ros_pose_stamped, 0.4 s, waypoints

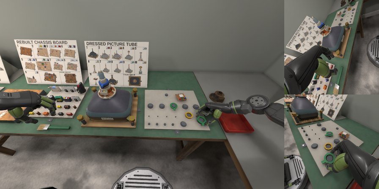R 401 -309 21, -28 41 -87, 82 58 1, 24, tips 15 19 124, 15 72 125, 7 44 70, -9 40 62, -21 40 56. L 304 389 170, 1 1 -100, -70 71 0, 41, tips 15 -19 124, 24 -75 125, 7 -75 125, -10 -40 66, -22 -40 59. Base. Head 2 47. Camera 99 2 525, 68 2 -73, 3 -100 0
right_pose: {position: {x: 0.4009, y: -0.3089, z: 0.0212}, orientation: {x: -0.443, y: -0.859, z: -0.123, w: 0.226}}
right_gripper: {position: 0.0239}
right_thumb: {thumb_x: 0.0152, thumb_y: 0.0188, thumb_z: 0.1244}
right_index: {index_x: 0.0152, index_y: 0.0715, index_z: 0.1251}
right_middle: {middle_x: 0.0067, middle_y: 0.0438, middle_z: 0.0699}
right_ring: {ring_x: -0.0094, ring_y: 0.0402, ring_z: 0.0621}
right_little: {little_x: -0.0207, little_y: 0.0400, little_z: 0.0559}
left_pose: {position: {x: 0.3041, y: 0.3885, z: 0.1696}, orientation: {x: -0.379, y: 0.925, z: 0.002, w: 0.006}}
left_gripper: {position: 0.0410}
left_thumb: {thumb_x: 0.0148, thumb_y: -0.0191, thumb_z: 0.1243}
left_index: {index_x: 0.0236, index_y: -0.0750, index_z: 0.1253}
left_middle: {middle_x: 0.0067, middle_y: -0.0751, middle_z: 0.1251}
left_ring: {ring_x: -0.0100, ring_y: -0.0399, ring_z: 0.0657}
left_little: {little_x: -0.0216, little_y: -0.0396, little_z: 0.0592}
base: {forward: 0.0000, left: 0.0000, turn_left: 0.000}
head: {pan: 0.031, tilt: 0.821}

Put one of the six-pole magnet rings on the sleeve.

right_pose: {position: {x: 0.4028, y: -0.2906, z: 0.0824}, orientation: {x: -0.442, y: -0.859, z: -0.123, w: 0.225}}
right_gripper: {position: 0.0091}
right_thumb: {thumb_x: 0.0162, thumb_y: 0.0308, thumb_z: 0.1224}
right_index: {index_x: 0.0164, index_y: 0.0606, index_z: 0.1232}
right_middle: {middle_x: 0.0067, middle_y: 0.0438, middle_z: 0.0659}
right_ring: {ring_x: -0.0095, ring_y: 0.0400, ring_z: 0.0576}
right_little: {little_x: -0.0208, little_y: 0.0401, little_z: 0.0534}
left_pose: {position: {x: 0.3039, y: 0.3887, z: 0.1696}, orientation: {x: -0.379, y: 0.925, z: 0.002, w: 0.005}}
left_thumb: {thumb_x: 0.0148, thumb_y: -0.0189, thumb_z: 0.1243}
left_index: {index_x: 0.0235, index_y: -0.0751, index_z: 0.1252}
left_middle: {middle_x: 0.0067, middle_y: -0.0752, middle_z: 0.1251}
left_little: {little_x: -0.0216, little_y: -0.0397, little_z: 0.0590}
